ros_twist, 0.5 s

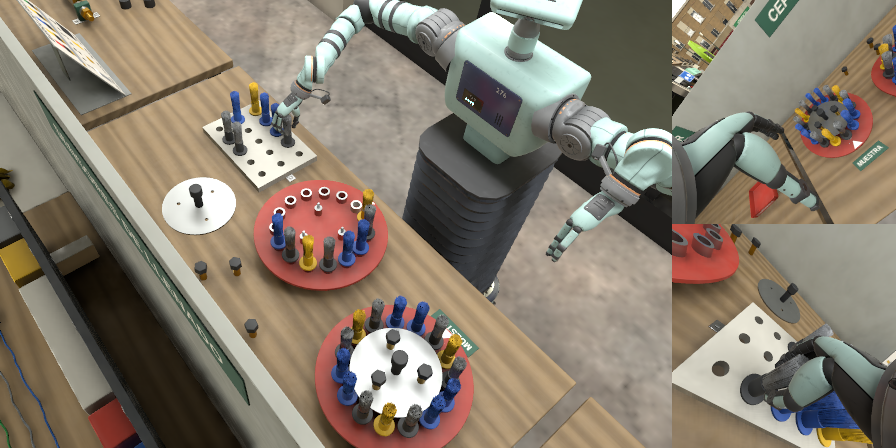R 382 -455 86, 0 0 -100, 98 -18 0, 29, tips 12 18 104, 20 60 105, 6 60 105. L 360 419 460, 0 0 -100, -100 0 0, 81, tips 13 10 103, 18 -89 104, 3 -90 105. Base. Camera 1099 582 1291, -40 -44 -80, -78 63 4

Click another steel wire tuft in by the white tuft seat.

right_twist: {linear: {x: 0.000, y: 0.002, z: -0.014}, angular: {x: 0.00, y: 0.00, z: 0.00}}
right_gripper: {position: 0.003}
right_thumb: {thumb_x: 0.003, thumb_y: 0.031, thumb_z: -0.011}
right_index: {index_x: -0.003, index_y: -0.011, index_z: -0.005}
right_middle: {middle_x: 0.000, middle_y: -0.010, middle_z: -0.007}
left_twist: {linear: {x: 0.000, y: 0.000, z: 0.000}, angular: {x: 0.00, y: 0.00, z: 0.00}}
left_gripper: {position: 0.081}
left_thumb: {thumb_x: 0.000, thumb_y: 0.000, thumb_z: 0.000}
left_index: {index_x: 0.000, index_y: 0.000, index_z: 0.000}
left_middle: {middle_x: 0.000, middle_y: 0.000, middle_z: 0.000}
cmd_vel: {linear: {x: 0.000, y: 0.000}, angular: {z: 0.000}}
